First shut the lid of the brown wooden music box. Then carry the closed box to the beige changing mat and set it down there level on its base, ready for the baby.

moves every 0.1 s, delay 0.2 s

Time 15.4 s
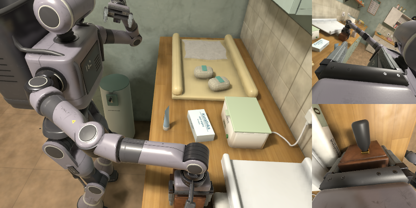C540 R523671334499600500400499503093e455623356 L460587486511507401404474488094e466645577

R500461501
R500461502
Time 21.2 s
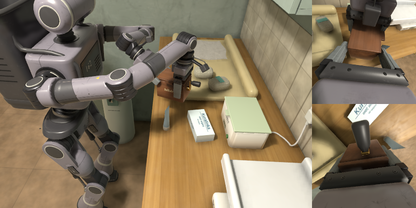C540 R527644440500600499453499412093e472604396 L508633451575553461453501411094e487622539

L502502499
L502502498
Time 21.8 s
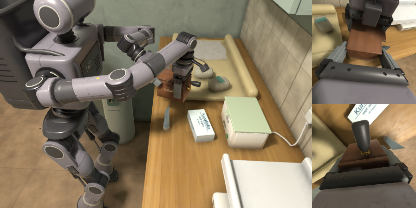C540 R527644440500600499453499412093e472604396 L510634450575553461454501411094e487623538

L504503498
L503503498
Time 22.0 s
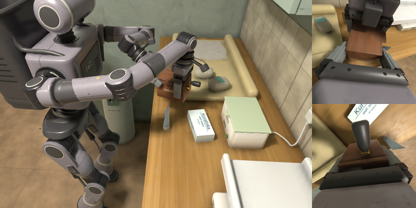C540 R527644440500600499453499412093e472604396 L511634449575553461454501411094e487623538

L503502498
L504502498
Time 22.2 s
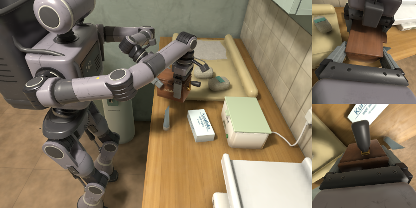C540 R527644440500600499453499412093e472604396 L512635449575553461453501411094e487624538

L504503498
L504503498
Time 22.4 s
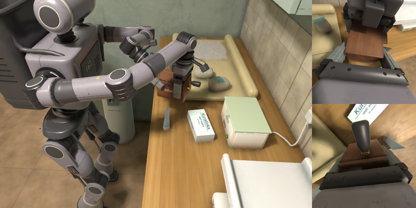C540 R527644440500600499453499412093e472604396 L513635448575553461454501411094e487624538

L504503498
L504503498
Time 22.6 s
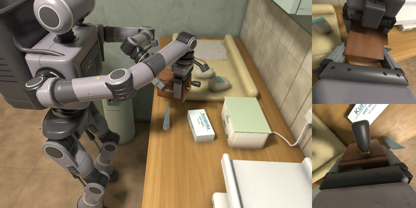C540 R527644440500600499453499412093e472604396 L513636448575553461453501411094e487624538

L504503498
L504502498
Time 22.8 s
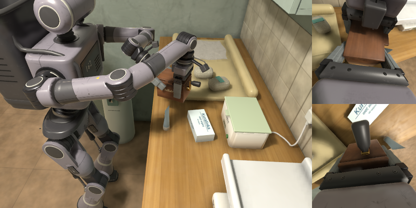C540 R527644440500600499453499412093e472604396 L514637447575553461453501412094e487625537

L504502498
L503502498500499500460
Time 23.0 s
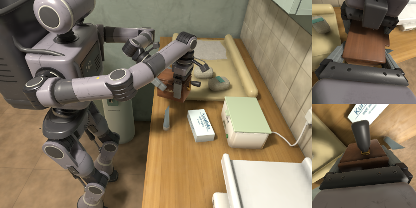C540 R527644440500600499453499412093e472604396 L515637447575553461453501412094e487625537

L502502499500499500460
L501501499500500500460
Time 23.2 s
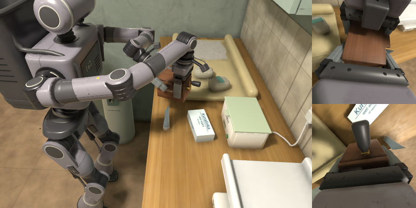C540 R527644440500600499453499412093e472604396 L516638446575553461453501412094e487625537

hold
hold
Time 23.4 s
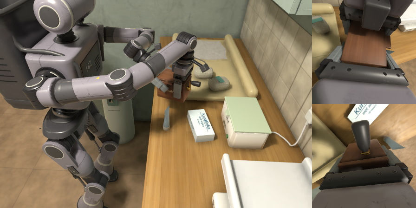C540 R527644440500600499453499412093e472604396 L517638446575553462454501411094e487626536

hold
R499499500500500500510
R499498500
hold
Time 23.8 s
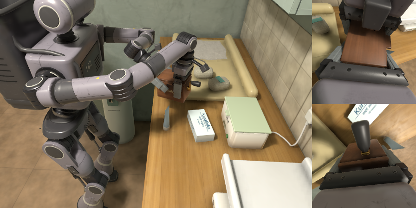C540 R527644440500600499453499412093e472604396 L517638446575553461454501411093e487626537

hold
hold
hold
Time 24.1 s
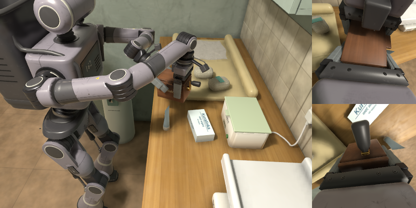C540 R527644440500600500453499412093e472604396 L517638446575553461454501411093e487626537

hold
hold
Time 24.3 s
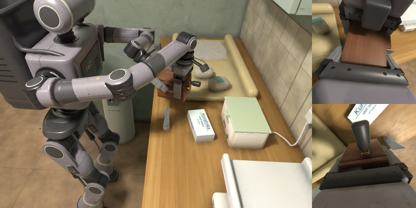C540 R527644440500600500453499412094e472604396 L517639446575553461454501411094e487626537

hold
R500496500
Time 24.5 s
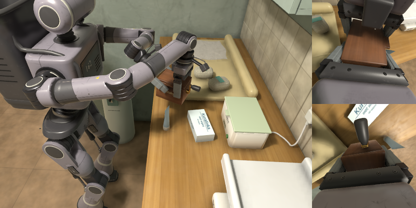C540 R527643440500600499453499412094e472604396 L517639446575554461454501411094e487626536

R500492500
R499485501
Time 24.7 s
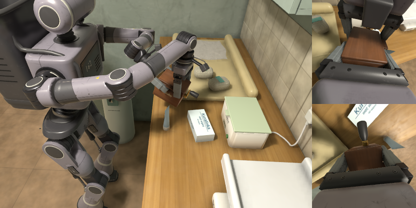C540 R527643440500600499453499412094e472604396 L517639446575554462454501411094e487626536

R499479500 L500498500500500499500
R500473500
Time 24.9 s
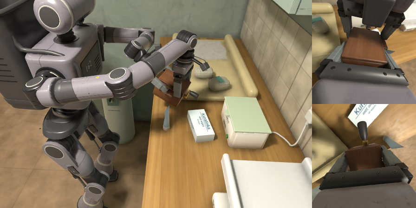C540 R527642440500600499453499412094e472603397 L517639446575554461454501411094e487626536

R500469499
R498467497501500499500 L499498500
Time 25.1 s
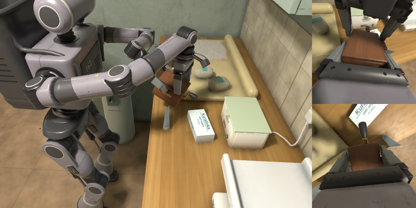C540 R526638440500600500453499412094e471601398 L517639446575554461454501411094e487626537

R495467491503500498500
R489474479508500496500e489486461
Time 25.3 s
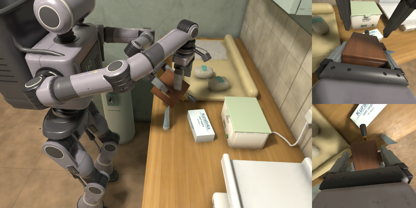C540 R527631440499600500453499412094e471598400 L517639446575554462454501411093e487626536

R483483469512500494500e484494436
R479490462514500493500
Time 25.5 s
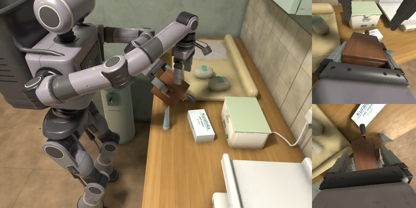C540 R526624439501600502453502412094e469594399 L517639446575553462454501411093e487626536

R479493463514500493500
R483496471511500495500
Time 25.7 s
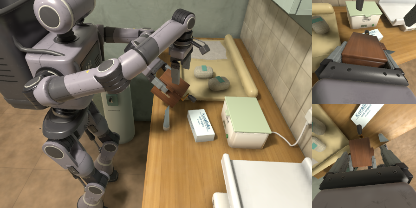C540 R523620432505599510454511412094e466593386 L517639446575553462454501411093e487626536

R489498481507500497500
R495499492504500498500
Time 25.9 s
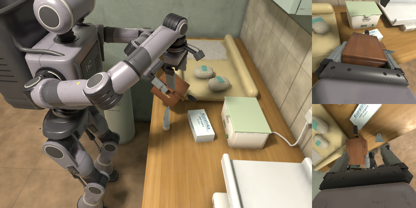C540 R518619424511597520455523414094e461595372 L517639446575554462454501411093e487626537

R498499498
hold
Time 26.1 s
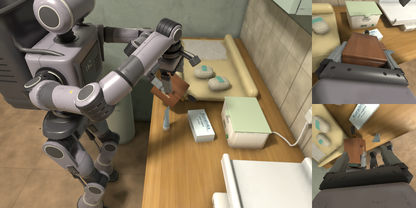C540 R516618420514596525455529415094e458597365 L517639446575554462454501411093e487626536

R500500500
L500498501
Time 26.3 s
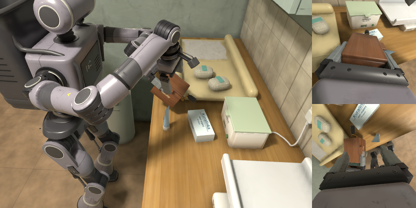C540 R515618419515595527456531416094e457598363 L517639446575554462454501411093e487626536

L501495503
L503491505
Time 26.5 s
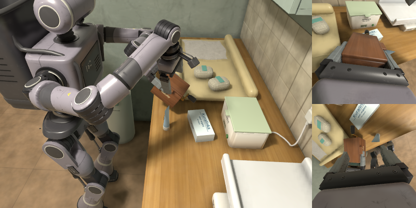C540 R515618419515595527456531416094e457598363 L517639446575554462454501411093e487626536

L506485511500499499500
L510480517500497499500
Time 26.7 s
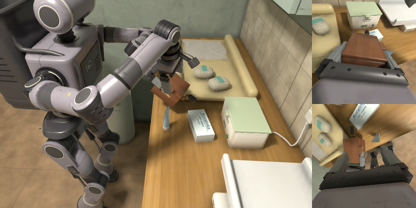C540 R516618419514595527456531416094e457598364 L518638447575554462454501411093e487626537

L516479525499496499500
L520482531499496500500
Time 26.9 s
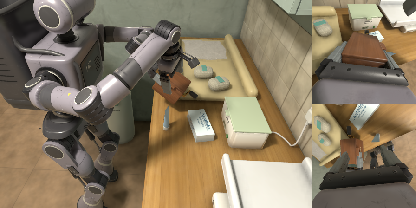C540 R515618419514595527456531416094e457598364 L519635449576553462455502411093e487624538

L524486536500496500500
L526490538500495499500
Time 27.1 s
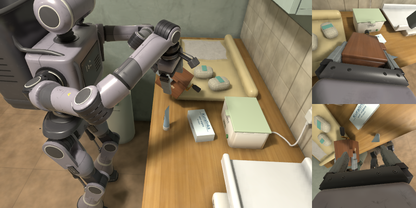C540 R515618419514595527456531416094e457598364 L523631455577553464457501410093e487622542

L527494540500495499500e491499531
L527497542500495500500e490500529
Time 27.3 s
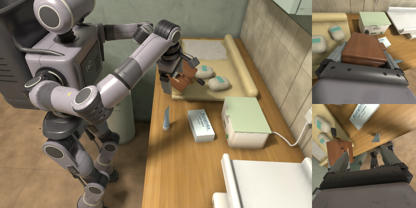C540 R515618419514595527456531416094e457598364 L528628463578553467460501408093e486622548

L527498542500494500500e489501529
L526498540500494499500e489499525
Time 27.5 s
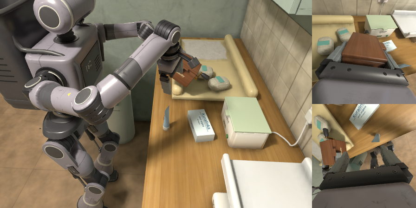C540 R516618419514595527456531416094e457598364 L534627471579553470463501407093e484622554

L527498540500495499500e489500522
L527499541500495500500e489501521
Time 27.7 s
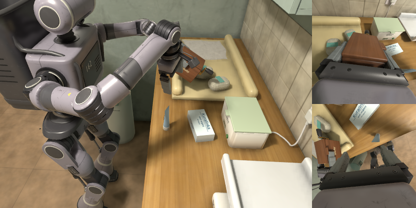C540 R516618419514595527456531416094e457598364 L540627480580553473467501405093e481622560

L527499542500495500500
L527498541500494499500
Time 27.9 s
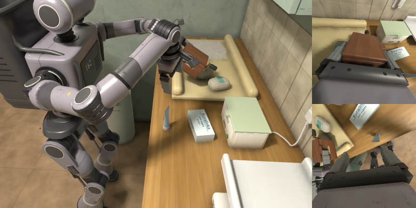C540 R515618419514595527456531416094e457597363 L546627489581553476471501404093e479622565

L527498541500494499500
L527499541500495499500
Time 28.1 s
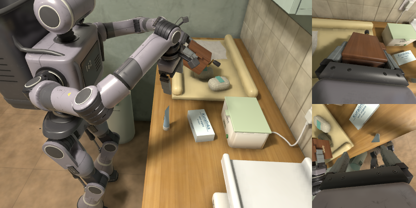C540 R516618419514595527456530416094e457598364 L552627498582553479474501403093e477622569

L526500541500495500500
L526502540500495500500
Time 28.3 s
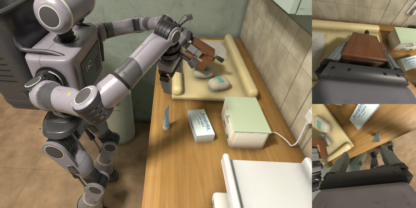C540 R515618419514595527456531416094e457598364 L558627506583553482478501402093e475623572

L525505538500495499500
L524510538500495499500
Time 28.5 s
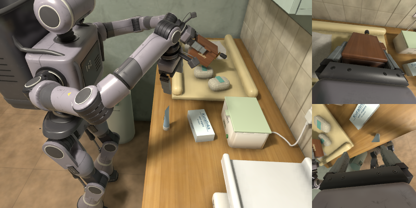C540 R516618419514595527456531416094e457598364 L563628515583553485482501402093e473623574

L520515533500496500500
L517519528500496500500
